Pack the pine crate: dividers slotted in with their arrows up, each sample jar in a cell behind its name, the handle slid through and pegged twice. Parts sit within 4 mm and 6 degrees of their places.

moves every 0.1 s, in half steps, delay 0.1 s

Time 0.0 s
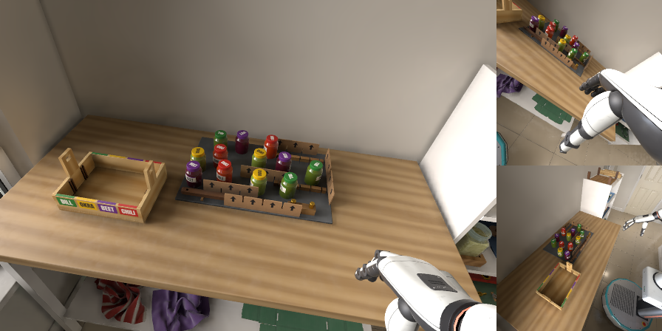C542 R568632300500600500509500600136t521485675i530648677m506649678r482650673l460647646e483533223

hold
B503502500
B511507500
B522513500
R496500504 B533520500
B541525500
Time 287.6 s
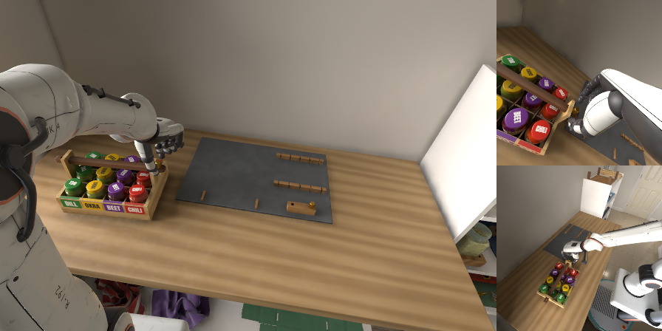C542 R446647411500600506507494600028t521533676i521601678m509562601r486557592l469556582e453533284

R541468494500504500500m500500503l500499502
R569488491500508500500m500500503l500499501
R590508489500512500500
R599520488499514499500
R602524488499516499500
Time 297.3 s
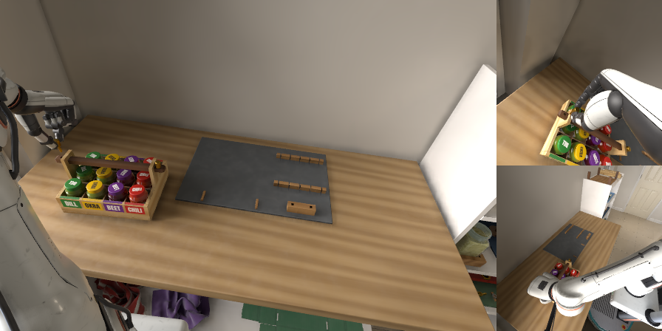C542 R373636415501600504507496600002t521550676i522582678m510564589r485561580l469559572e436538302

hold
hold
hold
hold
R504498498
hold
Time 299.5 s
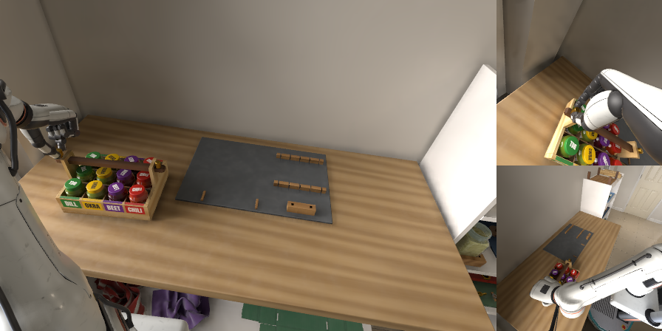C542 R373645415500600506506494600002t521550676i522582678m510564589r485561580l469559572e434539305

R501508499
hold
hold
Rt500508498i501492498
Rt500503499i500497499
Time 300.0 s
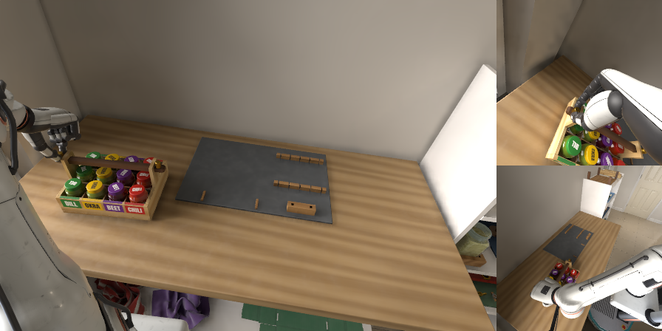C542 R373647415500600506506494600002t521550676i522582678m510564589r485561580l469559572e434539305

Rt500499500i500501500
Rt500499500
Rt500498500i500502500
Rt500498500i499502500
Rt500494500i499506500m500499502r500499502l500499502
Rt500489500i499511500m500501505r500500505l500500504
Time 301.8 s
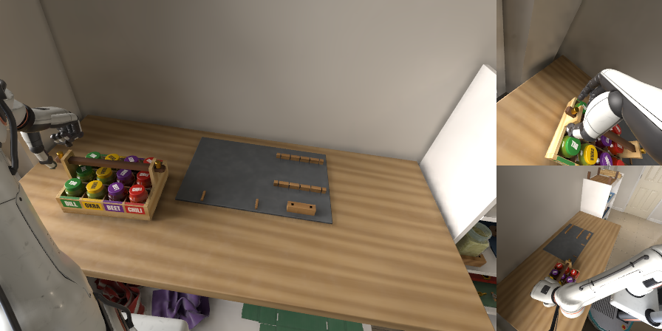C542 R373646415500600506506494600045t521520676i521612678m509562606r486557593l469555584e434539305

R521448454
R535456431
R544468415
R548474408
R547474409
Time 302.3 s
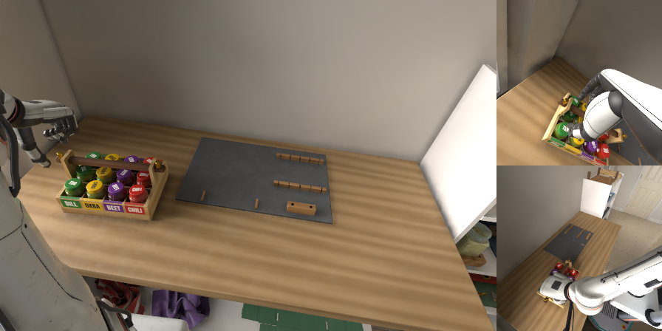C542 R380634402499600507507493600045t521520676i521612678m509562606r486557593l469555584e445534290

R544476415
R541478421
R533484435
R524488454
R512494478
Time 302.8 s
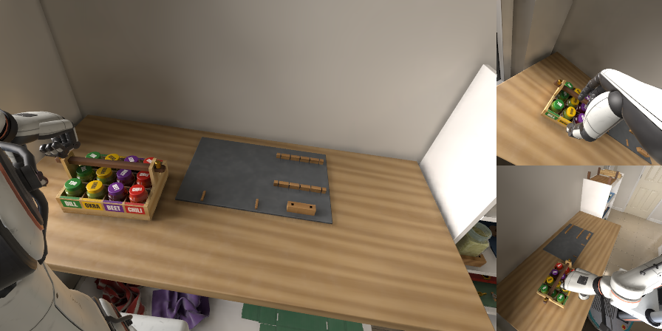C542 R391628380499600508507492599045t521520676i521612678m509562606r486557593l469555584e462534271

hold
R503502500
hold
hold
hold
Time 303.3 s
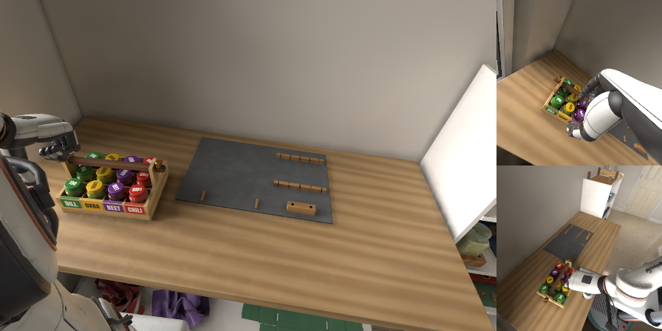C542 R393628378500600506506494600045t521520676i521612678m509562606r486557593l469555584e464535269

hold
hold
hold
hold
hold
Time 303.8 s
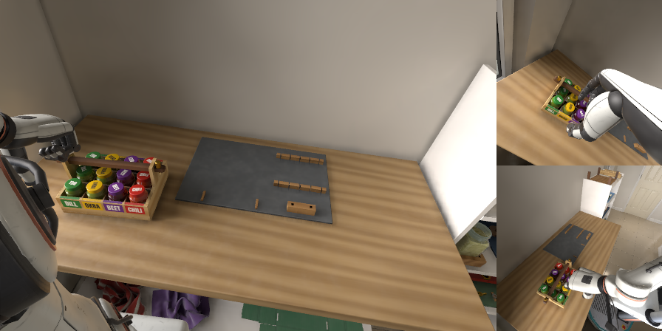C542 R393628378500600506506494600045t521520676i521612678m509562606r486557593l469555584e464535269

hold
hold
hold
hold
hold
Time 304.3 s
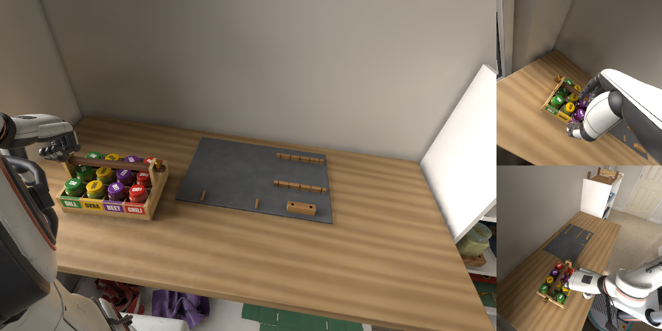C542 R393628378500600506506494600045t521520676i521612678m509562606r486557593l469555584e464535269

done
